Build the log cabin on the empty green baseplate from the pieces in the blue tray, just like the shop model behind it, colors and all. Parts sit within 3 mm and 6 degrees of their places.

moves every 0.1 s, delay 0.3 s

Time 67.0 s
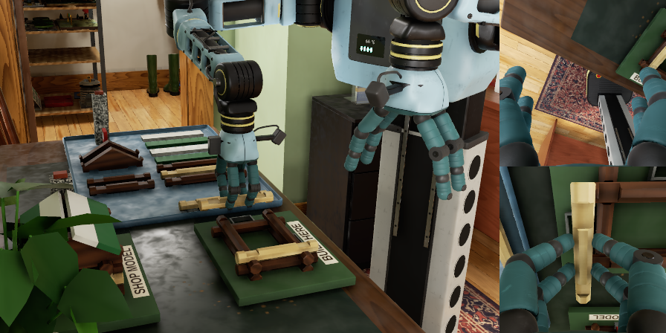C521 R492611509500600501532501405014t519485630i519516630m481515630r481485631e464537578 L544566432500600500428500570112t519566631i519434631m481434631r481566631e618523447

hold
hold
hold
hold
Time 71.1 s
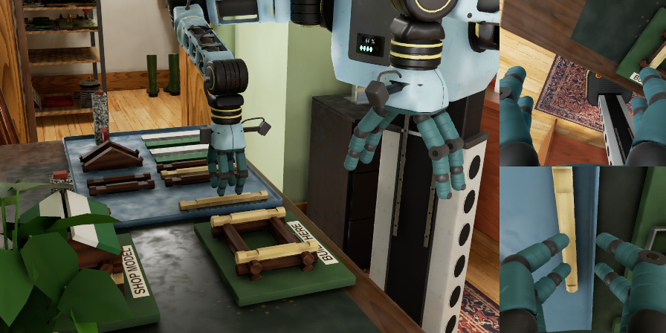C521 R484616540500600499533499405027t519479631i519522631m481521631r481478631e463537609 L544566432500600500428500570112t519566631i519434631m481434631r481566631e618523447

hold
hold
R501507501
R501513501500500499500
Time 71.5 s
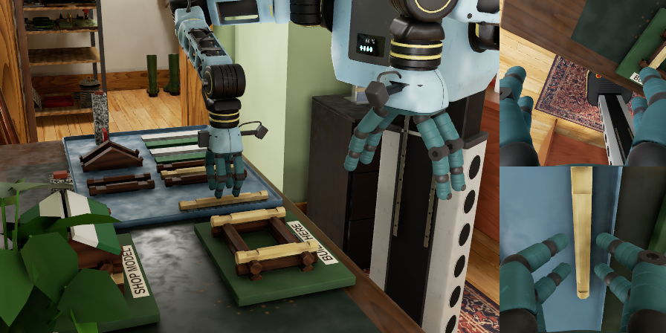C521 R484618543499600500533500405027t519479631i519522631m481521631r481478631e463537612 L543566432500600500428500570112t519566631i519434631m481434631r481566631e618523447

R501518501
R501518501
R501513501
hold
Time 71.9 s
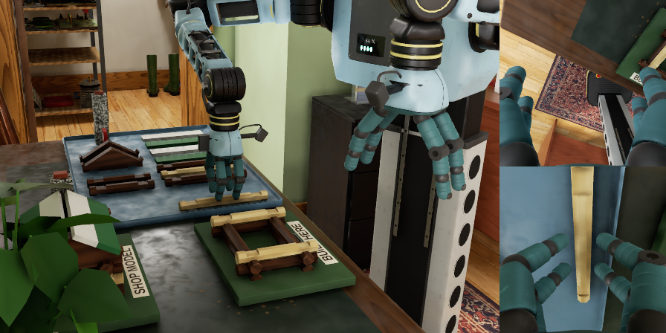C521 R484621543500600500533500405027t519479631i519522631m481521631r481478631e463538611 L544566432500600500428500570112t519566631i519434631m481434631r481566631e618523447

hold
hold
R500501500
hold
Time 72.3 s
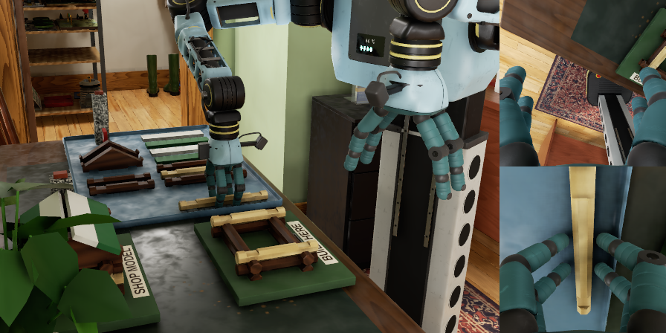C521 R484624543500600500533500405027t519479631i519522631m481521631r481478631e463540610 L543566432500600500428500570112t519566631i519434631m481434631r481566631e618523447

Rt500505500i500494500m500496500r500504500
hold
Rt500506500i500494500m500496500r500504500
Ri500496500m500496501r500504501
Rt500501499i500498499m500499500r500501500
Rt500507497i500488495m500490496r500510496
Rt500513495i500479491m500482492r500518492
